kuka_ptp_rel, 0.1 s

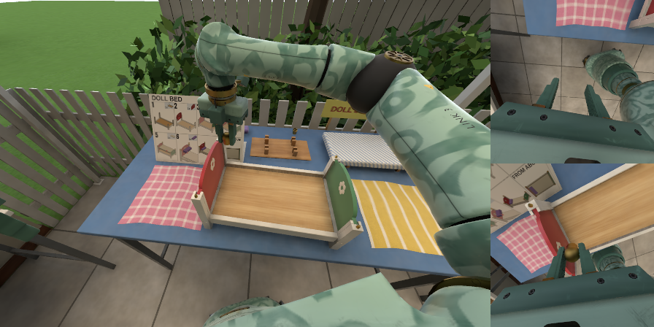R joints 105 17 -88 82 135 -116 138, 512 -55 1082, 1 0 -100, -55 -83 0, 25. L joints 76 75 -47 130 160 -145 86, 338 333 1102, -1 1 -100, -48 -88 0, 50. Torso joints 340. Base. Head -14 47. Camera 143 -19 1376, 66 -16 -73, -24 -97 0

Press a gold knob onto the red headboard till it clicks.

R: PTP_REL {A1 0.58, A2 -1.70, A3 -0.16, A4 2.97, A5 0.19, A6 1.32, A7 1.74}
R: GRIP(0.0)
L: PTP_REL {A1 0.12, A2 -0.06, A3 -0.09, A4 0.04, A5 0.08, A6 -0.06, A7 0.16}
